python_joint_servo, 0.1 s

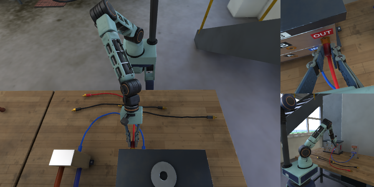R joints 30 41 47 93 -64 31 49, 725 27 173, 61 0 -80, 1 -100 0, 19. Torso joints 427. Base. Camera 873 88 865, -53 -4 -85, -3 100 -3
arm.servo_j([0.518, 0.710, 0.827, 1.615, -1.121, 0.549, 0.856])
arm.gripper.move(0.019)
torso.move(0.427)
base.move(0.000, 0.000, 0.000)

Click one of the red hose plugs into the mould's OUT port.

arm.servo_j([0.512, 0.748, 0.829, 1.566, -1.155, 0.528, 0.845])
arm.gripper.move(0.000)
torso.move(0.426)
